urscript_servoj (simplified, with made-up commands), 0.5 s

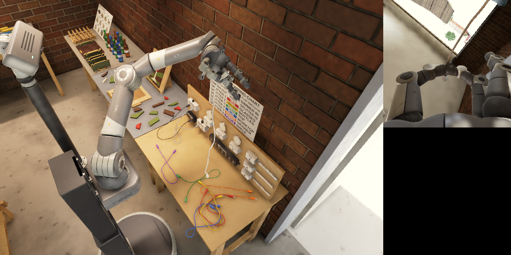R joints -49 55 -98 71 -68 108 -82, 500 -185 1748, -48 -87 3, 75 -43 -50, 0, tips 0 -13 159, 30 94 176, 0 5 160, -30 95 176. Torso joints 988. Base. Camera 19 -713 2280, 38 56 -74, 83 -56 0
servoj([-0.8484, 0.9617, -1.7158, 1.2311, -1.1824, 1.8815, -1.4313])
rq_move(255)
set_thumb([0.000, -0.013, 0.159])
set_index([0.030, 0.094, 0.176])
set_middle([0.000, 0.005, 0.160])
set_ring([-0.030, 0.095, 0.176])
set_torso([0.988])
set_base([0.000, 0.000, 0.0000])

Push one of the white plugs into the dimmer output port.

set_thumb([0.000, 0.004, 0.147])
set_index([0.030, 0.095, 0.176])
set_middle([0.000, -0.021, 0.141])
